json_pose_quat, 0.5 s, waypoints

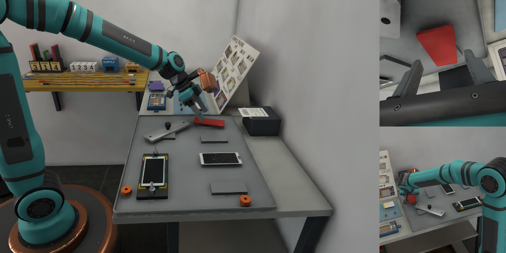R 671 121 52, 53 -26 -80, 44 90 0, 68. Camera 404 -705 473, 22 85 -49, 97 -23 3
{"arm": {"position": [0.671, 0.121, 0.052], "rotation": [0.305, 0.215, 0.925, -0.071], "gripper": 0.068}}

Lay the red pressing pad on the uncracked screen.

{"arm": {"position": [0.694, 0.110, 0.032], "rotation": [0.306, 0.215, 0.925, -0.071]}}
